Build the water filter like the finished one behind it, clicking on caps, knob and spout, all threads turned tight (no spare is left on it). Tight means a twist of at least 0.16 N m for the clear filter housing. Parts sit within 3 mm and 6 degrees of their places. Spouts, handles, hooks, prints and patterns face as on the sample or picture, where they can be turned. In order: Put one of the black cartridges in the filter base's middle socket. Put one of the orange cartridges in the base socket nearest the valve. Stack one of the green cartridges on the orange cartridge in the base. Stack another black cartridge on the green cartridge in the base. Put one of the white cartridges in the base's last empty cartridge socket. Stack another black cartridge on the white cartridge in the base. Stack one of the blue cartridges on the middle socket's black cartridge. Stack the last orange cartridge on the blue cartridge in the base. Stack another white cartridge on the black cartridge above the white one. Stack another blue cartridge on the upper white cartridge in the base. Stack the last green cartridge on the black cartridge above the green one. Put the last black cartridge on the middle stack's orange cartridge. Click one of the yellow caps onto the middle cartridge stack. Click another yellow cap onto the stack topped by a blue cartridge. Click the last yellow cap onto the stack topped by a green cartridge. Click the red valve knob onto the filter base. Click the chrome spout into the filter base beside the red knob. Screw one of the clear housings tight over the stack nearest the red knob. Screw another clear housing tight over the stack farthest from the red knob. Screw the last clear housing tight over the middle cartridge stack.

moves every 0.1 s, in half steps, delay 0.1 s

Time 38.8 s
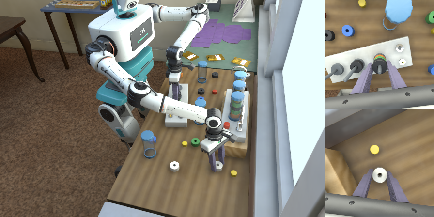C542 R544736415511598487422500437041e466650441 L503713510500600501480500402051e540627572

R500502500500500500490
R500502500500500500490
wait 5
R500492500 L501490498
R500476500 L504478500
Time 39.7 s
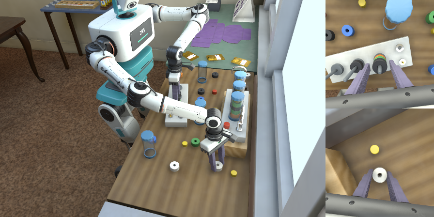C542 R544736415511598487422500437041e466650441 L503713510500600501480500402058e540627572

R501452503500492500500 L520468506
R499432511500484500500 L541466513499500502506
R494418524500480500500 L568474521500500504500
R489412542502476501500 L589486525
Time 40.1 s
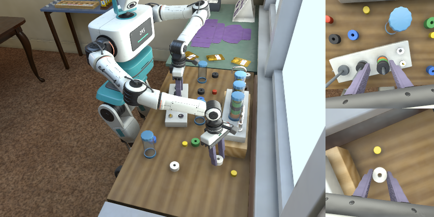C542 R543725416513598487427500431041e463645438 L510706512499600500480500402058e542624577

R485420562501474503500 L596496529501500503500
R481432578501474503500e472458480 L598500533501500503500
R478446588502472501500e472464485 L595504538501500503500
R475454593502472501500 L589508546501500503500e510502553
